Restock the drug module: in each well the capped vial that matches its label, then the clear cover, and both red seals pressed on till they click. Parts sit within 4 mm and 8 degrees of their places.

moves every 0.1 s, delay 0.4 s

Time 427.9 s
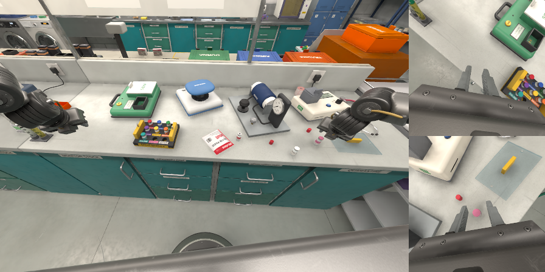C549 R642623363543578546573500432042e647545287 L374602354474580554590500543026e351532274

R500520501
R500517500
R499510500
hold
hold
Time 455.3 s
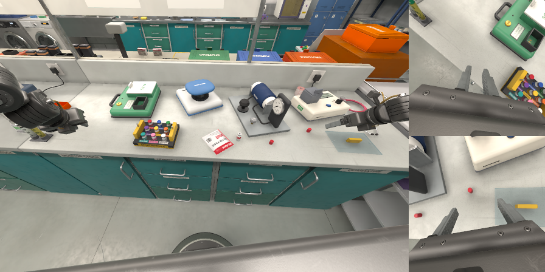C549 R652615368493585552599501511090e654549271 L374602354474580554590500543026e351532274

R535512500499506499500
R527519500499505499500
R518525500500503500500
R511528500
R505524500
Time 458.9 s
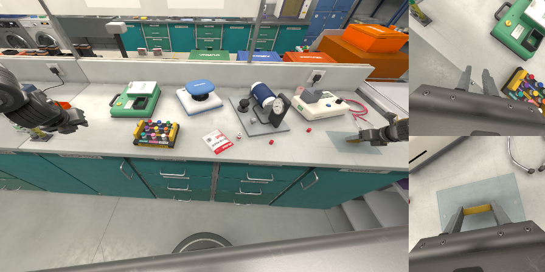C549 R688640368503586551600501492059e648557284 L374602354474580554590500543026e351532274

R492441496500501500500
R486446493
R476463489500501500500
R467480485500501500500
R455493481500502500500
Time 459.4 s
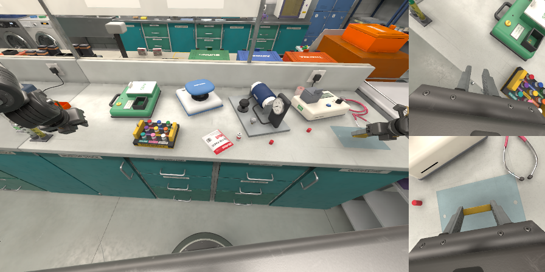C549 R687627368504586551600500492059e650551281 L374602354474580554590500543026e351532273

R446497480500503500500
R438498482500504501500
R436499486500504501500
R435500491500503501500
R435500494500503500500
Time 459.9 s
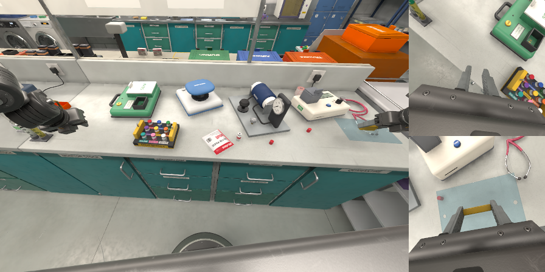C549 R676612362506586551599500490059e654548268 L374602354474580554590500543026e351532274

R434500497500503501500
R434500499500503501500e493487528 Le500501500
R434500502499503501500
R436498504500504500500
R435500506500504500500
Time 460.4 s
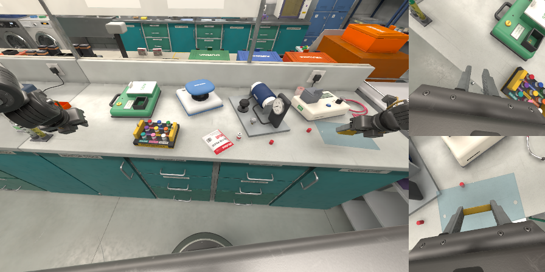C549 R647611356509586551599500483059e656550262 L374602354474580554590500543026e351532274

R435500507500504500500
R435500509e464478562
R435500511500503501500e455472563
R435499512500504500500e448467562
R436499513500504500500e439466559
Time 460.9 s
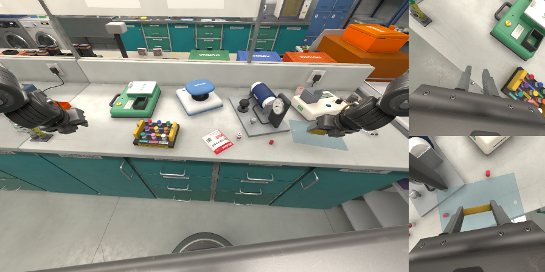C549 R616611357512585551597500477059e650543280 L374602354474580554590500543026e351532274

R436498514500504500500e433469554
R438499514500504500500e432477547
R438499515500503500500e429479540
R438500516500503501500e427480533
R438499518500503500500e429486527
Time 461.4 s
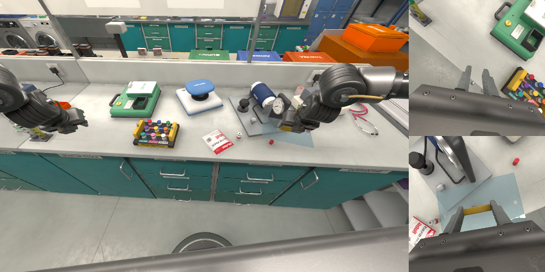C549 R589611361514585550596500472059e628529309 L374602354474580554590500543026e351532274

R438499518500504500500e431494523
R438499518500503500500e435500518
R439499519500503500500e436501513
R439499520500503501500e432497507
R439499520500503501500e432498503
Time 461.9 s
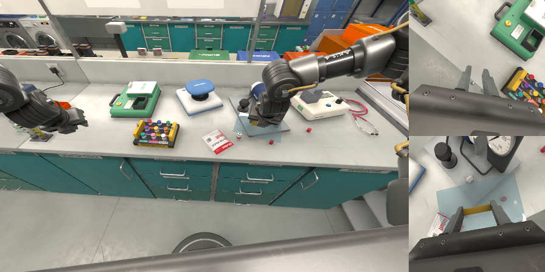C549 R557611369517586549594500466059e595520327 L374602354474580554590500543026e351532274

R439499521501503500500
R440499521501503500500
R442500521501503500500
R447501520501503500500
R459505515
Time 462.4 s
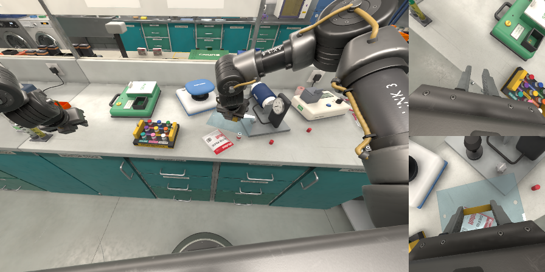C549 R527611378520586547592500461059e562519332 L374602354474580554590500543026e351532273

R472506510
R487505505500501500500
hold
R501500500500500501500
hold
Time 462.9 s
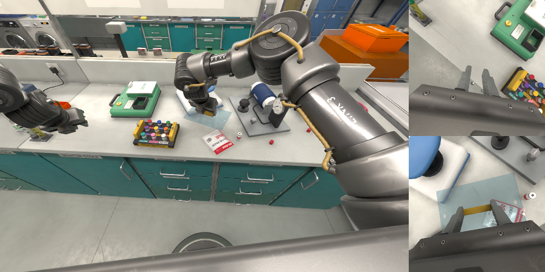C549 R503612387523586546590500457059e534527330 L374602354474580554590500543026e351532273

R501499500
hold
B500500504
B500500516
B500500533
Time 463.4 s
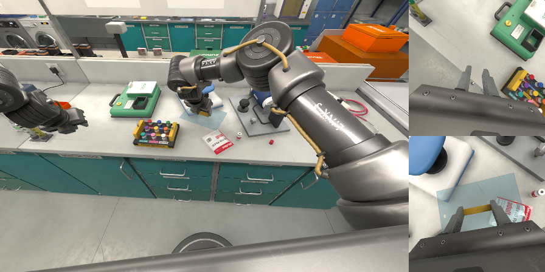C549 R498614389522586546590500456059e530530330 L374602354474580554590500543026e351532273

R497499499 L498500498 B500500551
L496500497 B500500563
R496499498 B500500569
B500500570
R501499499 L502499499 B500500566
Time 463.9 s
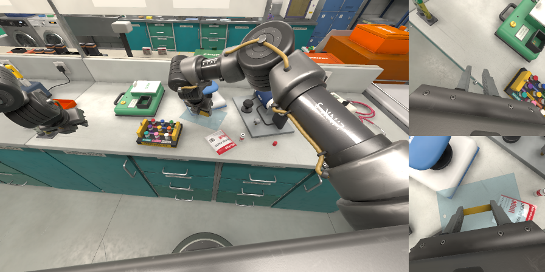C549 R498614389522586546590501456059e528529330 L374602354474580554590500543026e350532271

B500500556
B500500543
L501500501 B500500526
R502500500 L502500502
R504500501
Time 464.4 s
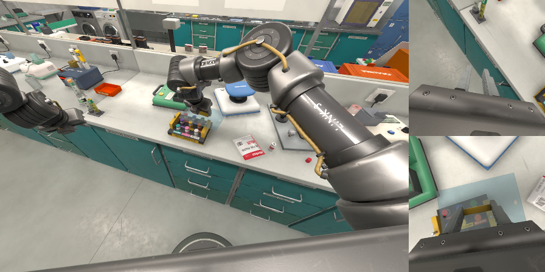C549 R498614389522586546590500456059e531530330 L374602353474580554590500543026e351533273

hold
L502499500
hold
hold
hold
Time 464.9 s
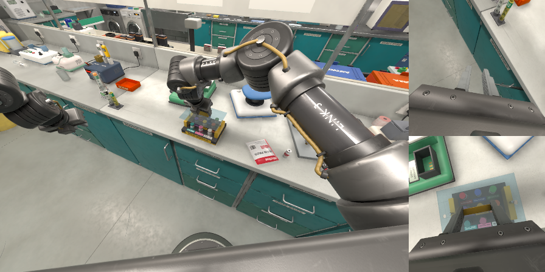C549 R498614389522586546590500456059e531530330 L374602354474580554590500543026e351533273

hold
hold
hold
hold
hold
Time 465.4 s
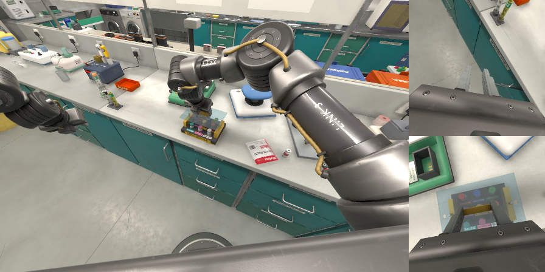C549 R498614389522586546590500456059e531530330 L374602354474580554590500543026e352532274

R500501500
R501504500
R501506499
R500506499
R500505499
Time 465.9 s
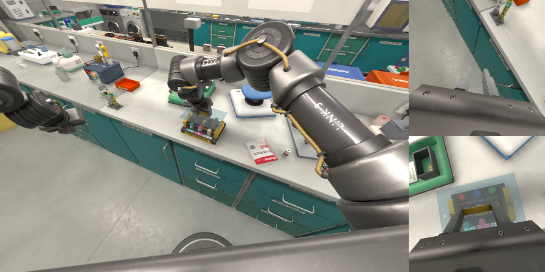C549 R498614389522586546590500456059e531530330 L374602354474580554590500543026e351532274

R500505500
R500506500
R500506500
R500506499
R501506499
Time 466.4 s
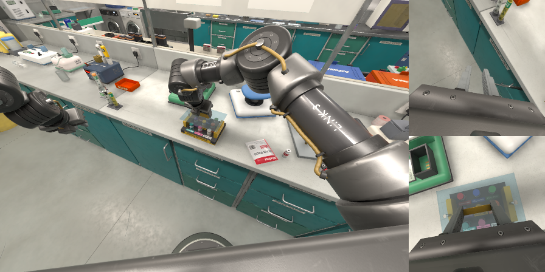C549 R498616389522586546590500456059e531531330 L374602354474580554590500543026e351532273

R501506500
R501506500
R500506500
R500506499
R500506500
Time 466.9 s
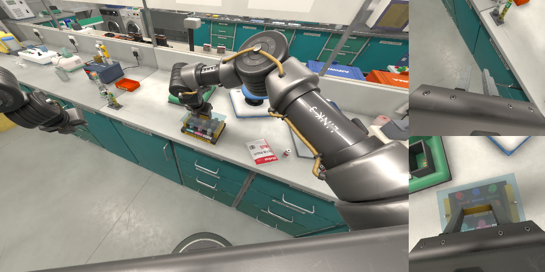C549 R498619389522586546590500456059e530533330 L374602354474580554590500543026e351532273

R500505500500500500515
hold
hold
hold
hold
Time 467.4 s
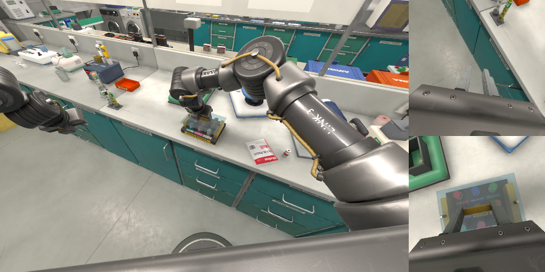C549 R498622389522586546590500456059e530536331 L374602354474580554590500543026e351532273

hold
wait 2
R500492500
R500483500
R500472500
R501467499
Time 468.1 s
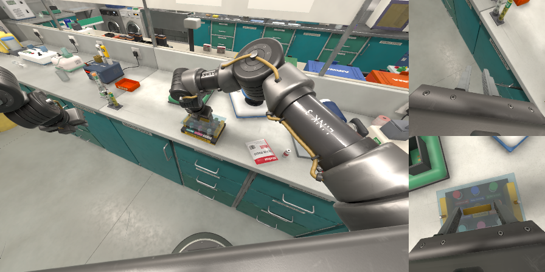C549 R498623389522586546590500456074e530536331 L374602354474580554590500543026e351532274

R501469499
R500477499
R501488500
hold
hold
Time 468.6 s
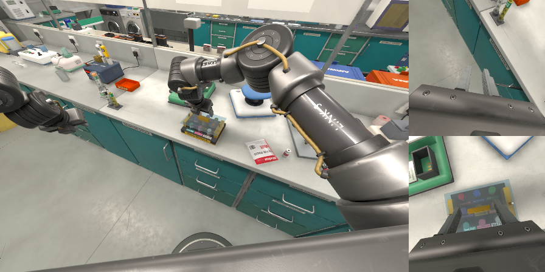C549 R498613389522586546590500456074e531530330 L374602354474580554590500543026e351532274

hold
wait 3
R499501500
hold
hold
hold
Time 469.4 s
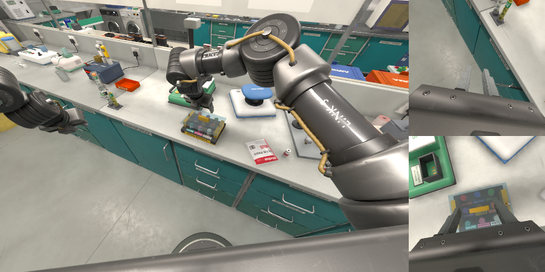C549 R498608389522586546590500456074e531527329 L374602354474580554590500543026e351532274

B500500499
B500500489
B500500472
R502500500 L502500501 B500500453
R504500501500501500500 L504499502 B500500442
R505500501 B500500441
